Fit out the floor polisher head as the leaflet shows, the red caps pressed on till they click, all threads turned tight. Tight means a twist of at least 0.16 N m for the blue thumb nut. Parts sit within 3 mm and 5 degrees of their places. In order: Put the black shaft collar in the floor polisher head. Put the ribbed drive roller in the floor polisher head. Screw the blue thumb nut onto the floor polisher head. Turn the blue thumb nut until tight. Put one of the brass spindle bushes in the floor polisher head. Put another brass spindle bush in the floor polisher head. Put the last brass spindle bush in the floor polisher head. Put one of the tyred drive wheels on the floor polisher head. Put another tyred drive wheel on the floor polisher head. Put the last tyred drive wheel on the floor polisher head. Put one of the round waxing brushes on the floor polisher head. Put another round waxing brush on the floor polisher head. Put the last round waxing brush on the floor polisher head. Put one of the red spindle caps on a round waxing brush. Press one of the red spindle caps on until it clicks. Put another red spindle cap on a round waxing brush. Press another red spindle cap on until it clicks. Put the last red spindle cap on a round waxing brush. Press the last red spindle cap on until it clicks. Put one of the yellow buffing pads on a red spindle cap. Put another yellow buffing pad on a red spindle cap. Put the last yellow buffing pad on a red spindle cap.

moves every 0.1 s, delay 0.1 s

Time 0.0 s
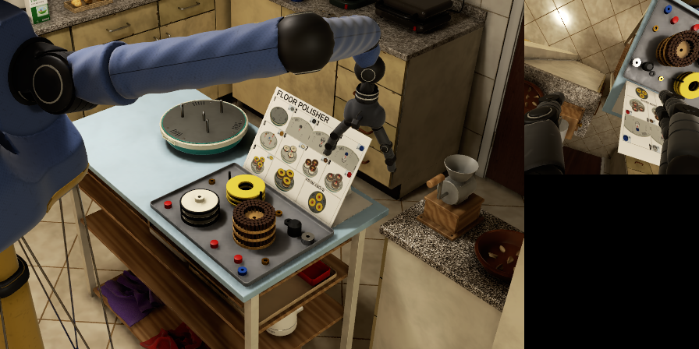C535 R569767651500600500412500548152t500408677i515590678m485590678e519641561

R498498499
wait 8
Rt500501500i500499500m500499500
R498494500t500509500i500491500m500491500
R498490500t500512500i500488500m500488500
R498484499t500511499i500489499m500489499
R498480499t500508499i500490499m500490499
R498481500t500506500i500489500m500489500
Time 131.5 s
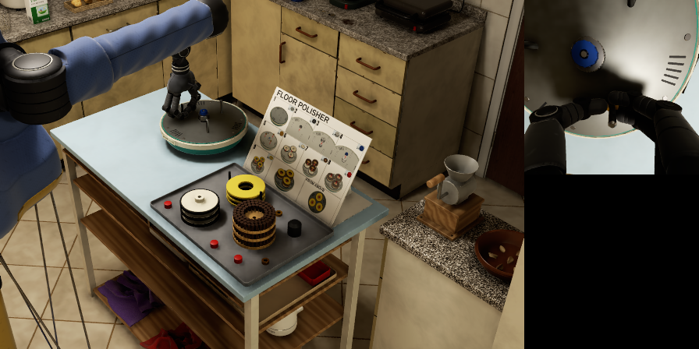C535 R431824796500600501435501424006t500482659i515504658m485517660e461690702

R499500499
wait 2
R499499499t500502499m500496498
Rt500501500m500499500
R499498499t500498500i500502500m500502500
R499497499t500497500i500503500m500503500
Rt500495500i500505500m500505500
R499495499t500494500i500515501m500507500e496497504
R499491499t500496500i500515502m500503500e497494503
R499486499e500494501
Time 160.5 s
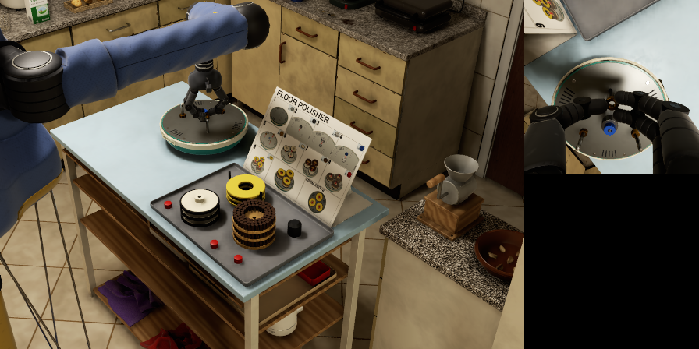C535 R454808771500600500402500480008t500483659i515513660m485513661e489684675

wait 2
R500499500
R501499500
R501501500
R500503500
R499504500
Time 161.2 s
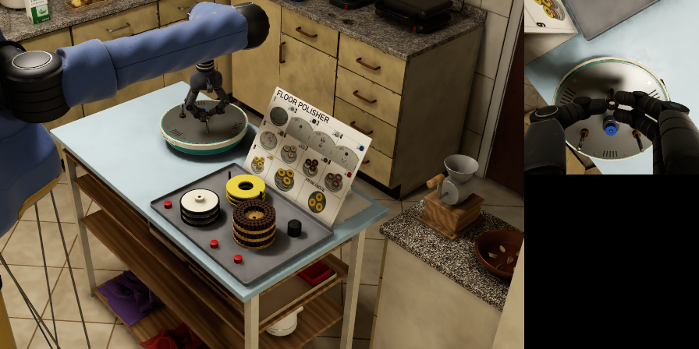C535 R455808771500600500402500480008t500483659i515513660m485513661e489684675

R498503500e498503504
R498503499e499502504
R498503499
R499507500
R499510500
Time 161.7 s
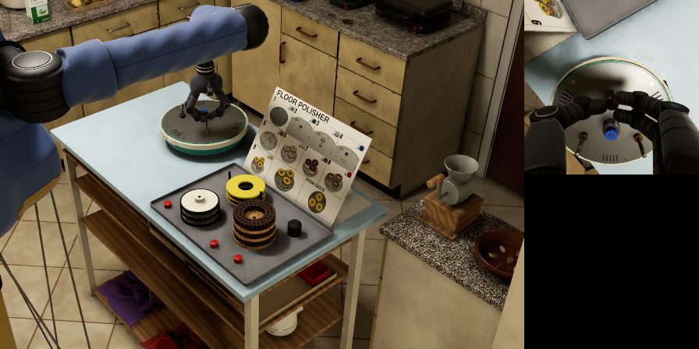C535 R454811771500600500402500480008t500482659i515513660m485513661e488685676

R499512500
R499512499
R499512499
R499511499
R499511500
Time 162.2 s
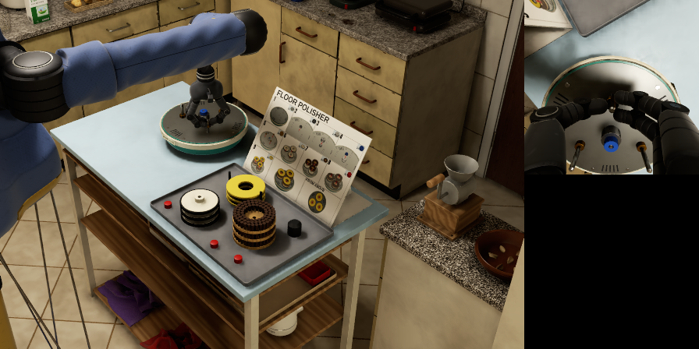C535 R455818771500600500402500480008t500483659i515513660m485514661e487689677

R498511500
R499508499
R499504499
R499501499
hold
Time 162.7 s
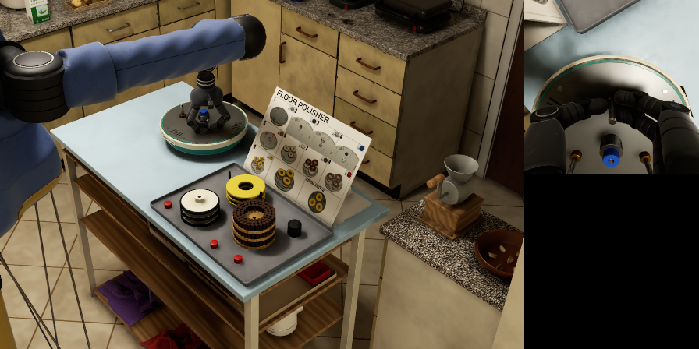C535 R455823771500600500402500480008t500483659i515513660m485514661e487693677

R499500499
hold
hold
R499499500t500502499i500497499m500497499
Rt500500501i500499500m500499500
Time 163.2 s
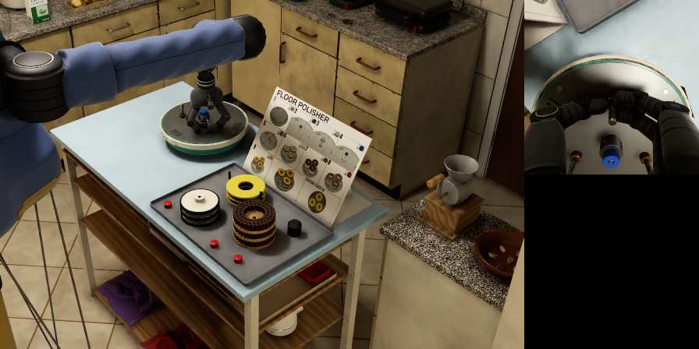C535 R455824771500600500402500480008t500483659i515513660m485514661e487693677

R499498500t500498500i500502500m500502500
R498497499t500497500i500503500m500503500
R498497499t500495500i500505500m500505500
R499495499t500490500i500511499m500511499
R499491499t500492500i500510499
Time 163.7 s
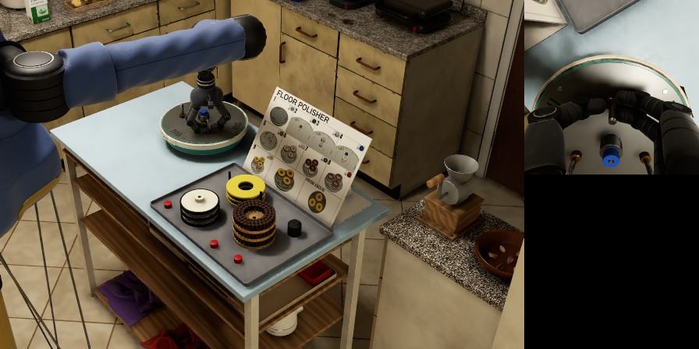C535 R455823771500600500402500480014t500480659i515516661m485517661e487693677

R498488496t500496500i500507500
R498487487t500499500e506492493
R498487476
R499489466
R499492457
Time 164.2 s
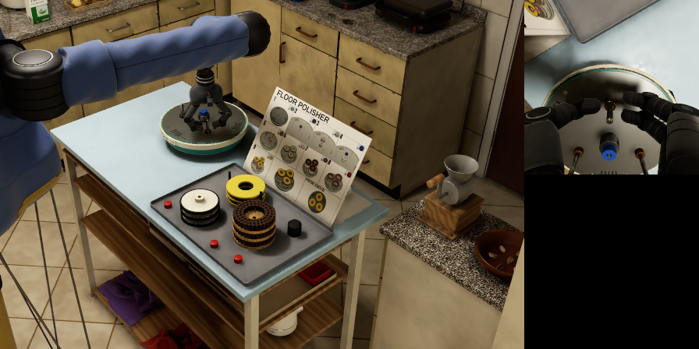C535 R455818765501600501402501480031t500472659i515526660m485526660e491689673

R499494452
R499496448499499501500
R498498447
R498498447
R498499447e517496462
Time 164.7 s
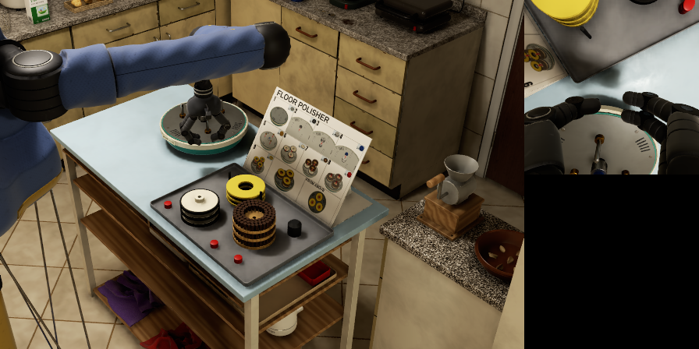C535 R455816739500600501402500480031t500472659i515526660m485526660e503688652

R499500447e516495461
R499500447e515499459
R499500446499499500500e514502457
R498501447e513502457
R498503447e512504455
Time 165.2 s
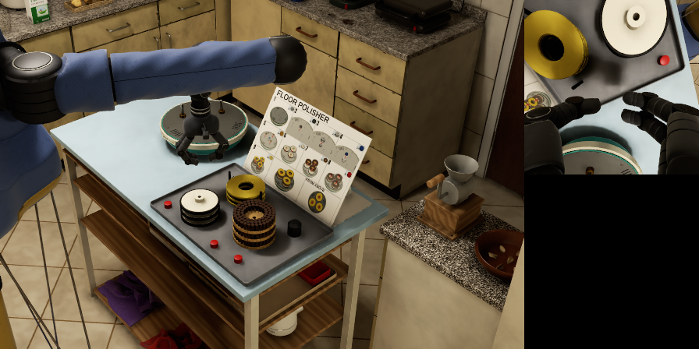C535 R455816710501600501402501479031t500472659i515526660m485526660e512686630

R499502451e510505456
R499502455e507502461
R498506461499499501500
R498505470
R498507478
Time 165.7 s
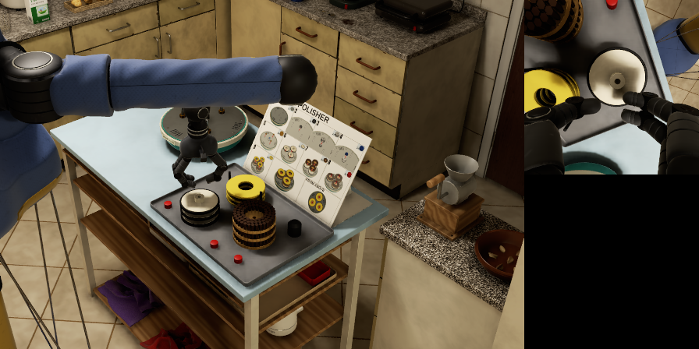C535 R455818685500600501402500478031t500472659i515526660m485526660e516688609

R499507486
R499506493
R498504497
R498502499
hold
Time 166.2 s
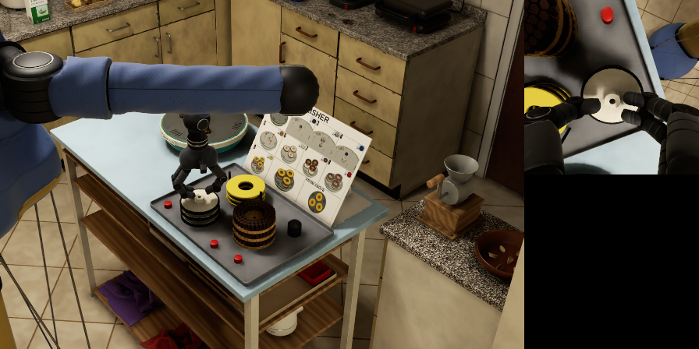C535 R455822678500600500402500478031t500472659i515526660m485526660e517691603

hold
hold
R499504500
R498510501
R498509501
R499505501500500499500
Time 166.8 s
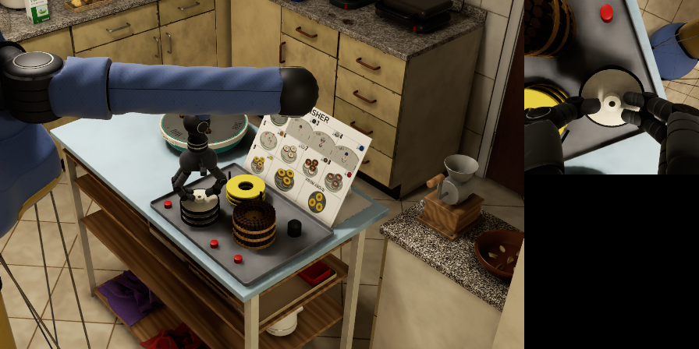C535 R455825678499600500403499478031t500472659i515526660m485526660e517692604

R499502500
hold
hold
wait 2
Rt500507500i500495500m500495500
hold
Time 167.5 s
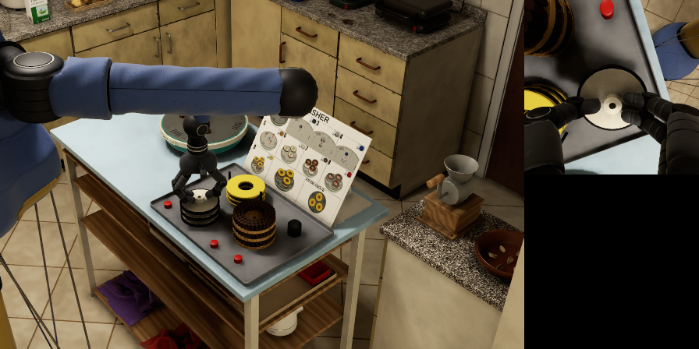C535 R455827678500600500403500478031t500472659i515526660m485526660e517693605

R498499499i500495500m500495500
Rt500498500i500495500m500495500
Ri500495500m500501500
Rt500500499i500499499m500499499
R499499500t500505497i500499498m500497498
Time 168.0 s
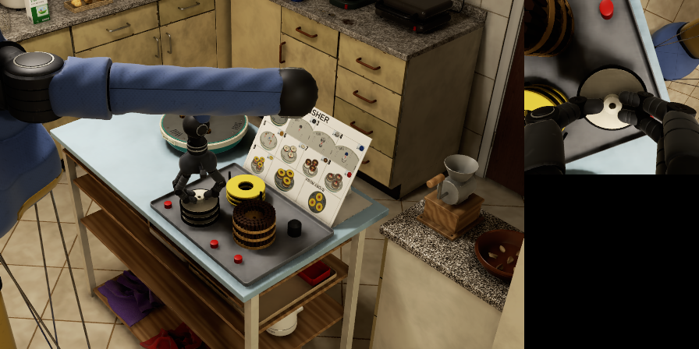C535 R455827678500600500403500478021t500476659i515519661m485521660e517693605

Rt500507497i500498498m500495498
Rt500504498m500497499
Rt500504498m500496498
hold
Rt500505498i500495498m500495498
R499498500
R499493501
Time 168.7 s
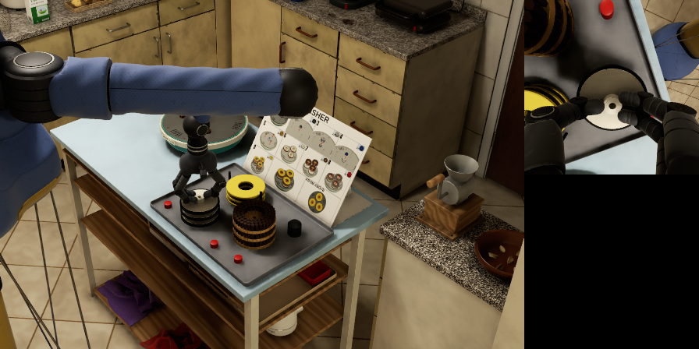C535 R455827678500600500403500478019t500478658i515519660m485520660e517693605

R498488503
R496485511e500492507
R494482521500498500500e499491516
R492482531500496500500t500506498i500495498m500494498e497491526
R491483538500494500500i500494497m500493497e495491533
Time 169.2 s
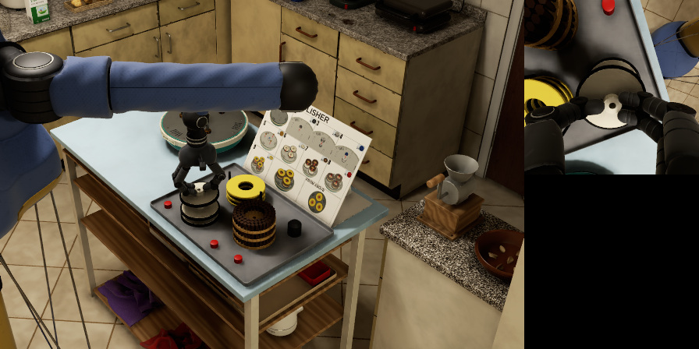C535 R454822683500600500403500477019t500478658i515519660m485520660e516690609

R490483544500492500500t500507497i500493497m500492497e493491538
R489484547500492500500e490493542
R488486549500492500500e489492543
R489486549500492499500
R489486549501492499500
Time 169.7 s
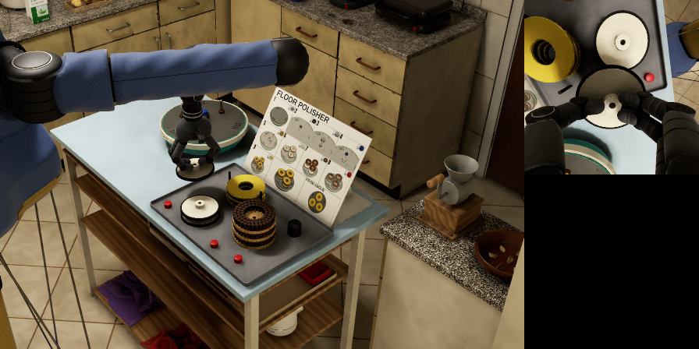C535 R449814707499600500407499464019t500478658i515519660m485520660e511685632

R488487549501492500500
R488487549501492500500
R489487549501492500500e482492538
R489488549500492499500
R489487549500492499500
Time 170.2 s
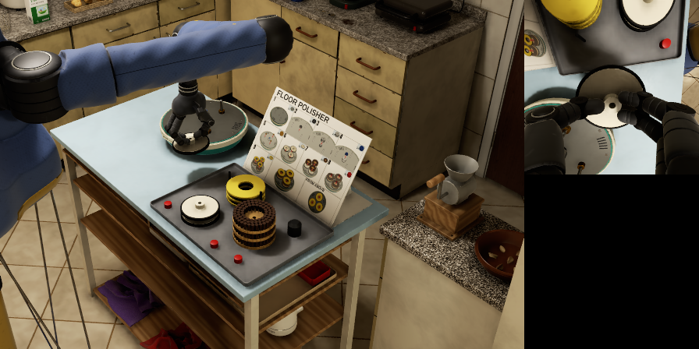C535 R443808734499600500414499450019t500478658i515519660m485520660e502681654

R488488549501492500500
R489487549501492500500
R488487548501492499500e475494536
R488488549501492499500e473493536
R488490549501492500500e469496537
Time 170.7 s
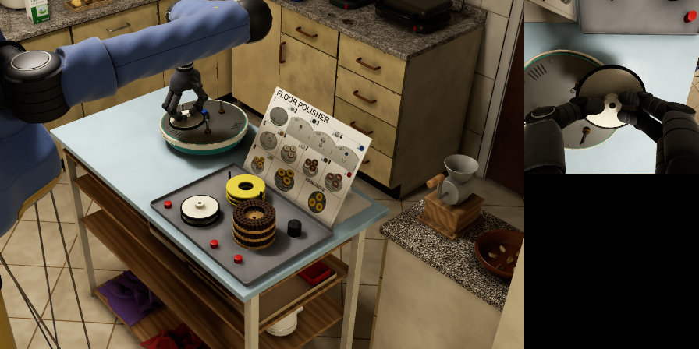C535 R438802762499600500422499437019t500478658i515519660m485520660e489678675

R488492549501493500500t500507497m500492495e469499535
R489493547501493499500
R490497543501493499500
R491503535501495499500
R494506527501497499500
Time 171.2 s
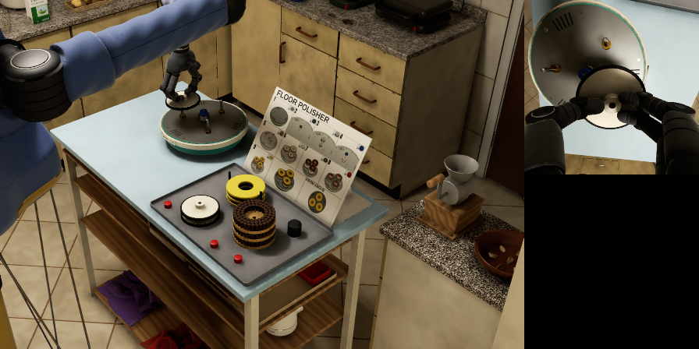C535 R432799788499600499432499427019t500478658i515518660m485520660e471676694

R496509516
R497510508501499500500
R498508503
R498504500
R498501500
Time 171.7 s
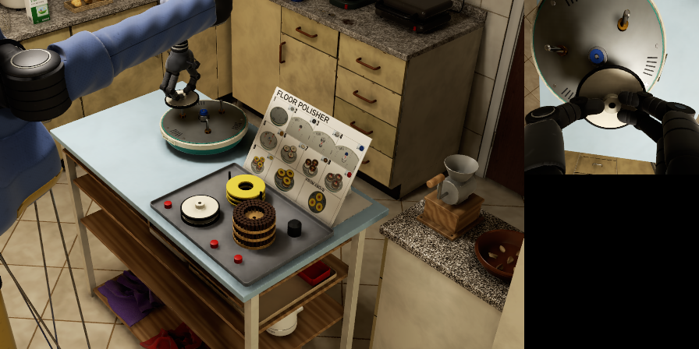C535 R430804797499600500435499424019t500478658i515518660m485520660e464680700

R498500500
hold
hold
R499498499
hold
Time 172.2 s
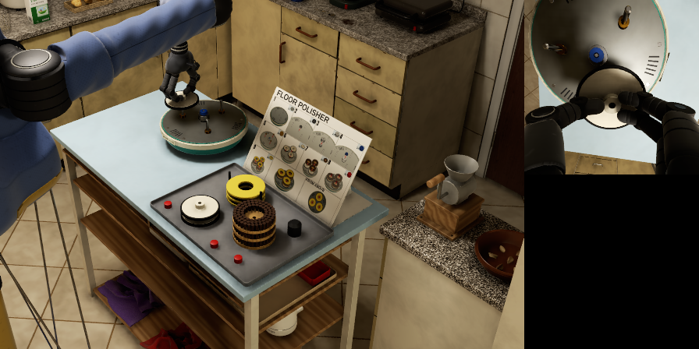C535 R430805797499600500435500424019t500478658i515518660m485520660e464681700

hold
hold
R497501499
R496504499500500499500
R497504499
R498503499
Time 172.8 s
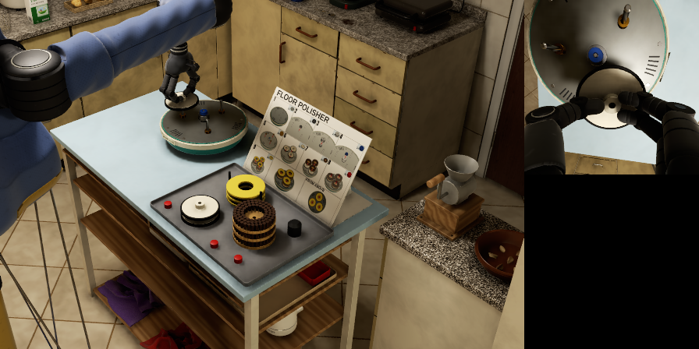C535 R430806797500600500435500424019t500478658i515518660m485520660e463681701

R499503499
R499503499
R498505499
R498508499
R498509499
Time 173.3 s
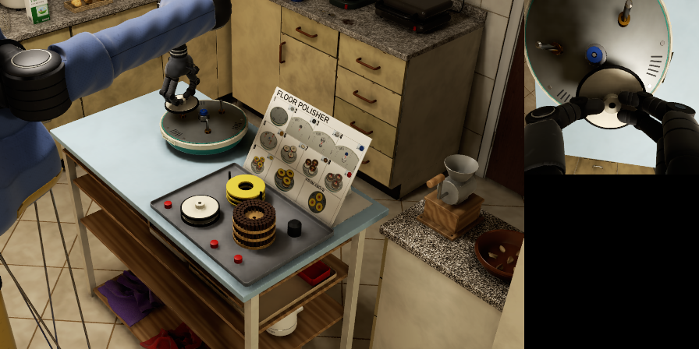C535 R430809796500600500435500424019t500478658i515518660m485520660e463683701

R499508500
R498508500
R498508499
R498509499
R498509499
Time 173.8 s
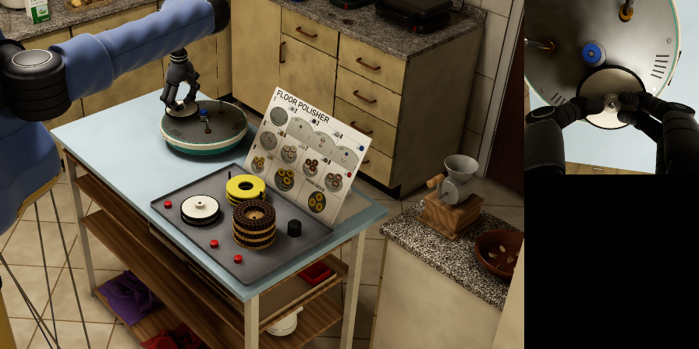C535 R430815797500600500435500424019t500478659i515518660m485520660e462687701

R498506499
R499502499
R499500499
R499500499
hold
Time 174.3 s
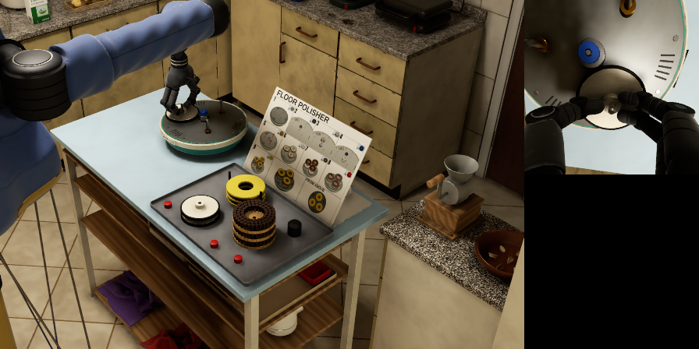C535 R430818797500600500435500424019t500478659i515518660m485519660e462689702

hold
Rt500503499i500497499m500496498
Rt500501500i500499500m500499500
R498498499t500498500i500502500m500502500
Rt500497500i500503500m500503500
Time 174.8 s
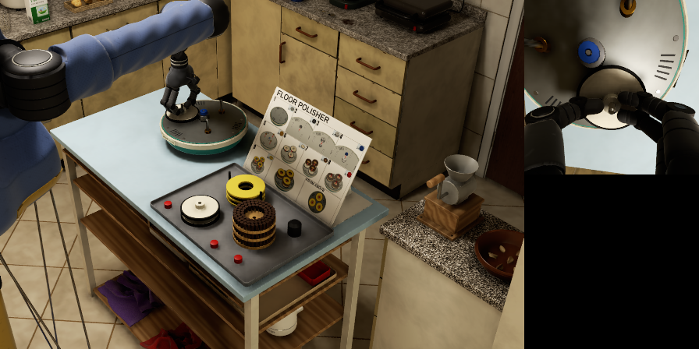C535 R430818797500600500435500424019t500477659i515518660m485520660e462689702

R499497499t500496500i500505500m500505500
R499495500t500495500i500507500m500505500
R499491500t500498500i500505500
R499487498e499492502
R500481492
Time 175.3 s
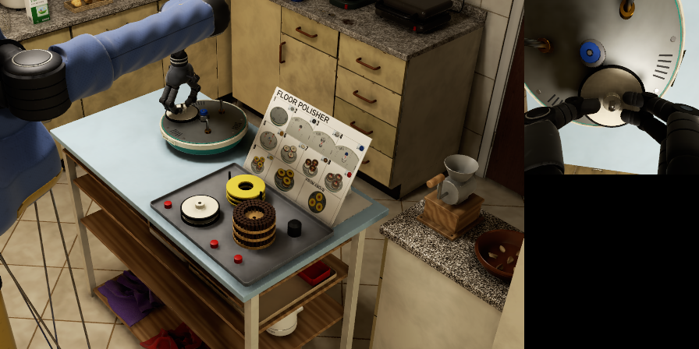C535 R430816796500600500435500424031t500472659i515525660m485525660e462688702

R501477485500501500500
R504480475500506500500
R507487465500512500500
R508493458500516500500
R508497454499517500500
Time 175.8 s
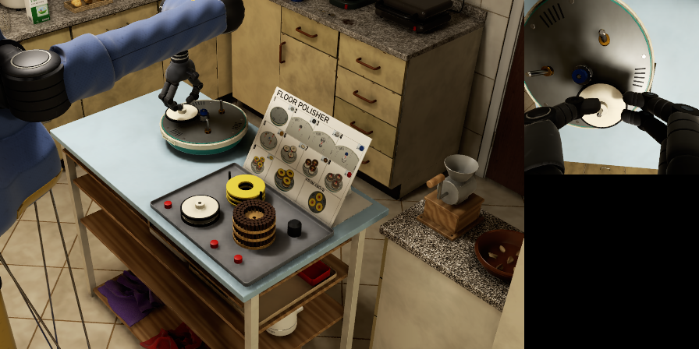C535 R433807784501600501426501433031t500472659i515526660m485526660e472682693

R507501453499517501500
R507504454499517501500e528507469
R508506454499517501500
R508506454499516500500
R508507453499516500500
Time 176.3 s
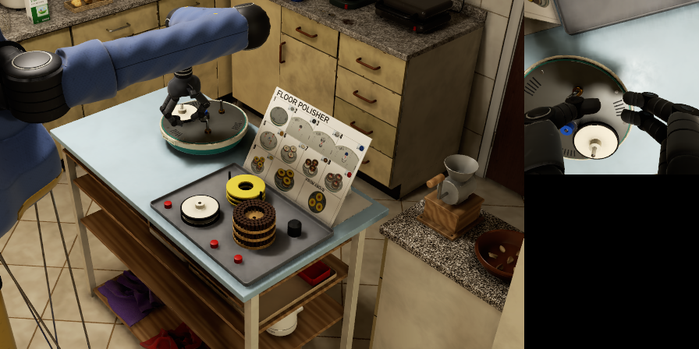C535 R438809759500600501408501460031t500472659i515526660m485526660e489684675

R508506454499517500500
R508507454499517501500e521508464
R508507454499517501500e520508463
R508507454499517500500e519509462
R508507454499517500500e517509463
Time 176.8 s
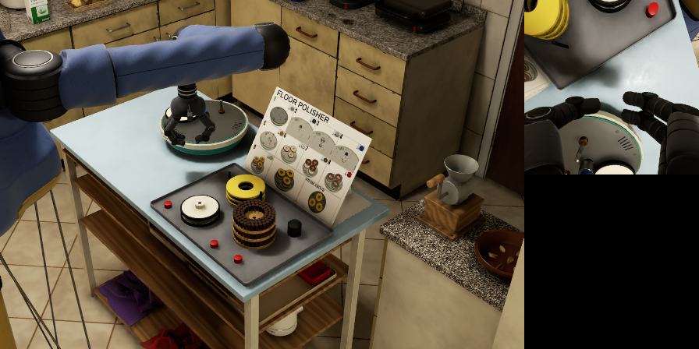C535 R443814734500600501400500491031t500472659i515526660m485526660e502688655

R508506454499517500500e516507462
R508507454500516500500e516508458
R508507454500516500500e514508458
R508508454499517500500e513508458
R508508455499517500500e512507457
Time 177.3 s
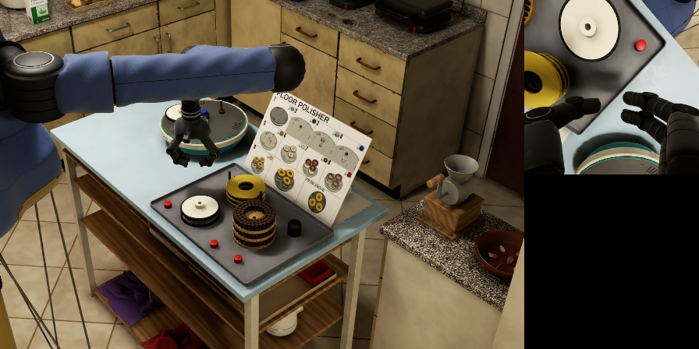C535 R449818708500600501403500523031t500472659i515526660m485526660e511692633

R508509455499517500500e510507457
R507509457500516500500e509505456
R506509461500514500500
R506509468500511500500
R504509474499509501500
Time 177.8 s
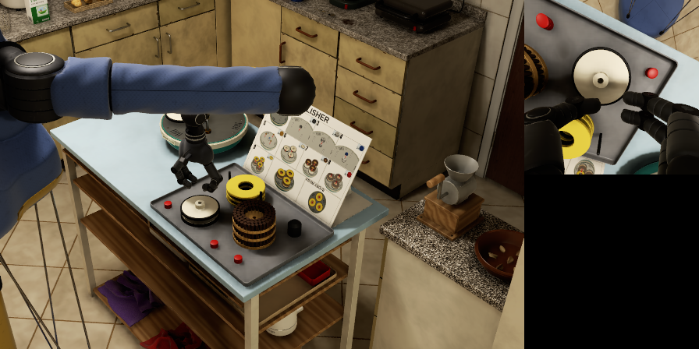C535 R454824686500600501414500550031t500472659i515526660m485526660e516695611

R503509481
R501508487500501500500
R500507493
R499505497
hold
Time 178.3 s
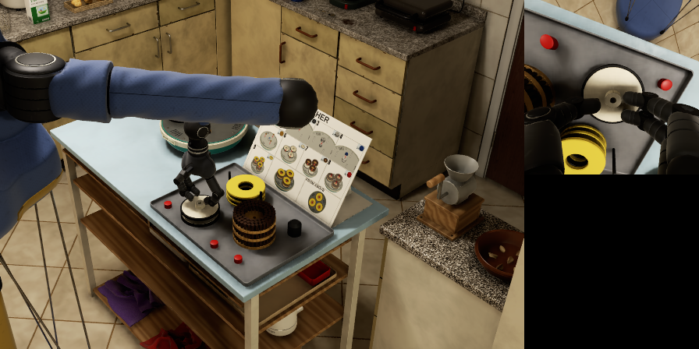C535 R456829678500600500417500555031t500472659i515526660m485526660e517698602

R498500500
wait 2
R499498500
hold
R499499500
R498503500
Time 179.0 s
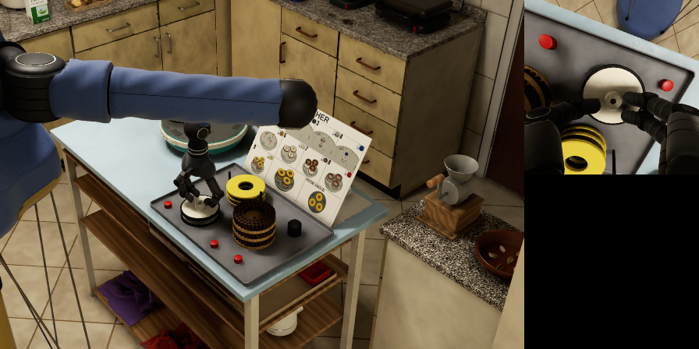C535 R456829678500600500417500555031t500472659i515526660m485526660e517699602

R498507500
R498507500
R498504500
R498501499
R498500499
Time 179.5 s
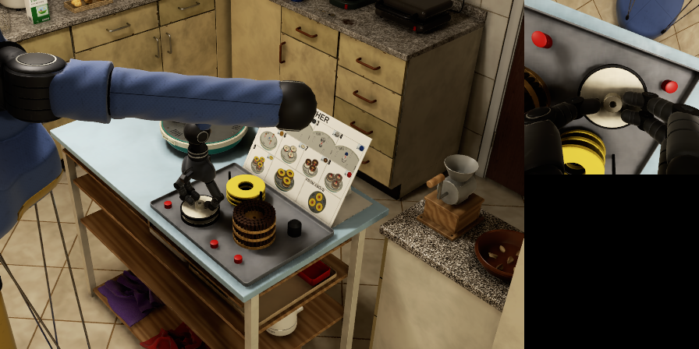C535 R455833678500600500417500555031t500472659i515526660m485526660e516700603

hold
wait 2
Rt500507500i500495500m500496501
R498499499500501499500
Ri500495500m500495500
Rt500499500i500495500m500495500
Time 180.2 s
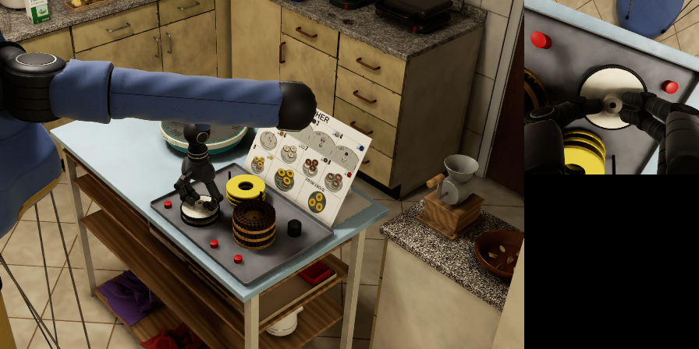C535 R455833678500600500417500556023t500477659i515523660m485523660e516701603

Ri500495500m500499500
Rt500501498i500498499m500498499
Rt500506497i500498498m500497498
Rt500506497
Rt500506498i500496498m500495498
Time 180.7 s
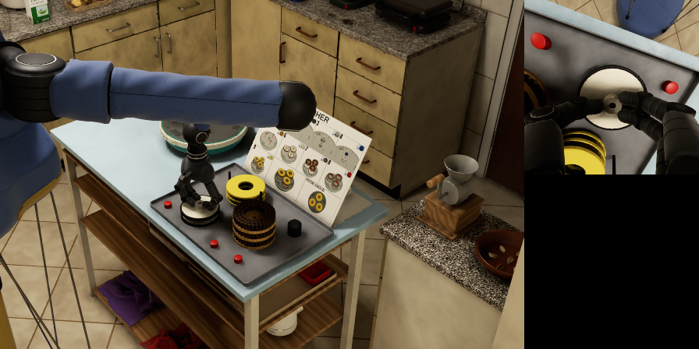C535 R455833678501600500417500556020t500477658i515519660m485521660e516701603

hold
hold
R498493501
R498488504e501492501
R499484511
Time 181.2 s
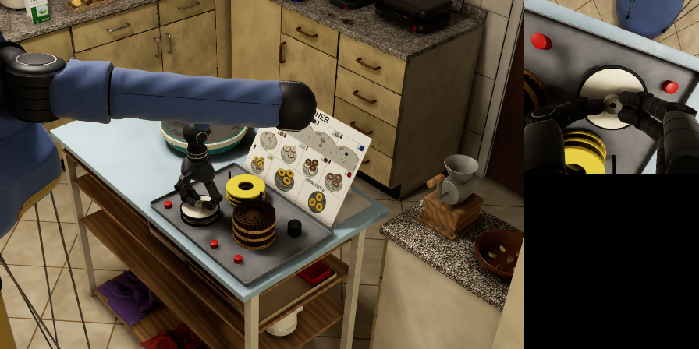C535 R455832678501600500417500556019t500479658i515519660m485521660e516701603

R500481520499500500500
R502479530t500506498i500495498m500493497
R502480537t500506497i500494497
R502480543t500507496m500492496e496490531
R502480547e494490535
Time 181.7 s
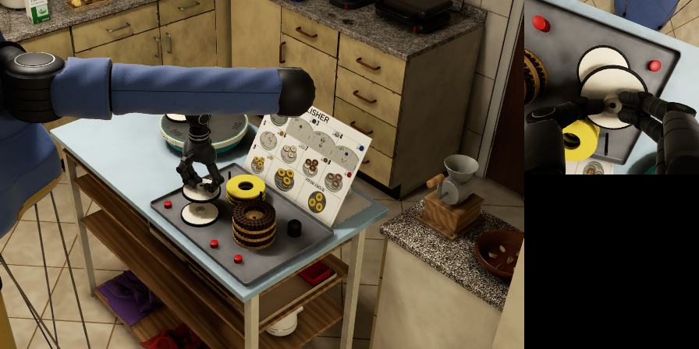C535 R456823691500600500417500556019t500479658i515519660m485521661e515696613

R502481549e493491535
R502482549i500493497e492493534
R503482549e491491534
R503482549
R502483549
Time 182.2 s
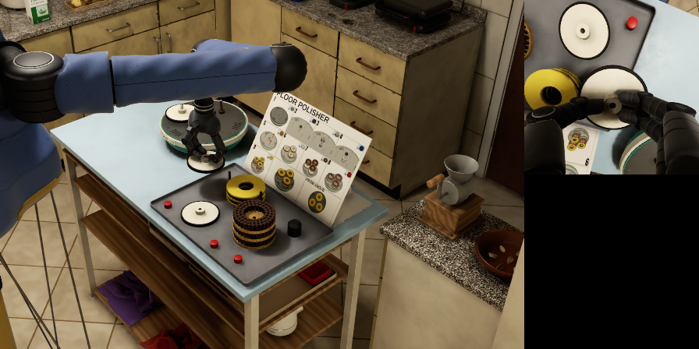C535 R458814718500600500417500556019t500479658i515519660m485521661e511690633

R502483549
R503483549e484476539
R503483549e483473539
R502481549e480477538
R502483548e478479538
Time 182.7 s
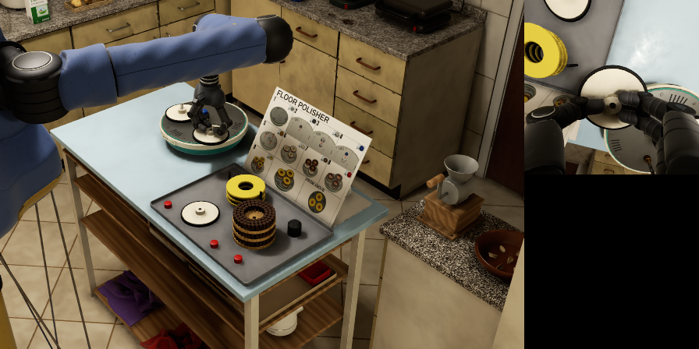C535 R460805745500600499417500556019t500479658i515519660m485521661e502681654

R503482549e477485537
R503482550e477492535
R502486549e473498538
R502486550e471499538
R502488550e469502538
